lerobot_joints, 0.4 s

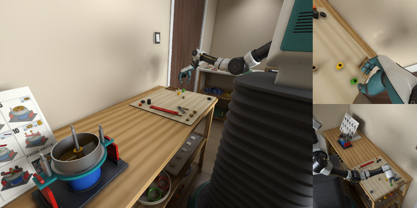R joints 44 1 58 21 -70 -33, 652 -186 97, -1 0 -100, 85 52 0, 35, tips 15 22 125, 24 72 126, 6 71 125, -10 40 66, -22 39 59. Torso joints 389. Base. Camera -113 719 425, 71 -57 -41, -62 -78 2
{"j1.pos": 44.4, "j2.pos": 1.3, "j3.pos": 58.2, "j4.pos": 20.7, "j5.pos": -70.5, "j6.pos": -33.4, "grip.pos": 36, "thumb_x.pos": 14.7, "thumb_y.pos": 22.1, "thumb_z.pos": 124.7, "index_x.pos": 23.9, "index_y.pos": 71.7, "index_z.pos": 125.6, "middle_x.pos": 6.0, "middle_y.pos": 71.5, "middle_z.pos": 124.9, "ring_x.pos": -9.6, "ring_y.pos": 39.9, "ring_z.pos": 65.7, "little_x.pos": -21.5, "little_y.pos": 39.3, "little_z.pos": 59.3, "t1.pos": 389.4, "forward.pos": 0.0, "left.pos": 0.0, "turn_left.pos": 0.0}

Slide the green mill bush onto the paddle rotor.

{"j1.pos": 44.3, "j2.pos": 1.2, "j3.pos": 54.3, "j4.pos": 21.1, "j5.pos": -66.6, "j6.pos": -34.9, "grip.pos": 36, "thumb_x.pos": 14.8, "thumb_y.pos": 22.1, "thumb_z.pos": 124.7, "index_x.pos": 23.5, "index_y.pos": 71.7, "index_z.pos": 125.4, "middle_x.pos": 5.9, "middle_y.pos": 70.9, "middle_z.pos": 125.1, "ring_x.pos": -9.7, "ring_y.pos": 39.8, "ring_z.pos": 65.7, "little_x.pos": -21.3, "little_y.pos": 39.3, "little_z.pos": 59.0, "t1.pos": 389.4, "forward.pos": 0.1, "left.pos": -0.2, "turn_left.pos": 0.0}
